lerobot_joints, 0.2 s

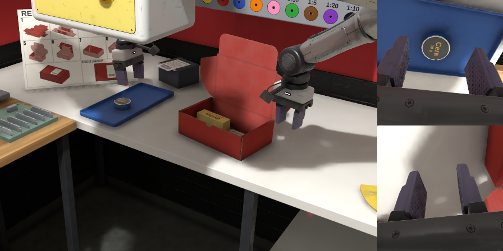R joints 76 51 -124 112 61 -53 83, 383 -271 135, 0 1 -100, 16 99 1, 40. L joints 52 58 -92 105 65 -58 141, 403 291 121, 0 -14 -99, -100 2 0, 71. Torso joints 572. Camera -758 -671 701, 76 48 -45, 54 -84 3
{"right_j1.pos": 76.0, "right_j2.pos": 51.0, "right_j3.pos": -123.6, "right_j4.pos": 111.9, "right_j5.pos": 60.6, "right_j6.pos": -53.4, "right_j7.pos": 82.5, "right_grip.pos": 42, "left_j1.pos": 51.9, "left_j2.pos": 57.7, "left_j3.pos": -91.6, "left_j4.pos": 105.2, "left_j5.pos": 64.7, "left_j6.pos": -57.5, "left_j7.pos": 141.3, "left_grip.pos": 75, "t1.pos": 572.1}

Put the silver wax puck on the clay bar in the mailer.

{"right_j1.pos": 76.1, "right_j2.pos": 51.1, "right_j3.pos": -123.7, "right_j4.pos": 111.9, "right_j5.pos": 60.6, "right_j6.pos": -53.5, "right_j7.pos": 82.3, "right_grip.pos": 42, "left_j1.pos": 50.1, "left_j2.pos": 59.6, "left_j3.pos": -92.5, "left_j4.pos": 100.8, "left_j5.pos": 66.4, "left_j6.pos": -53.0, "left_j7.pos": 136.5, "left_grip.pos": 75, "t1.pos": 572.1}
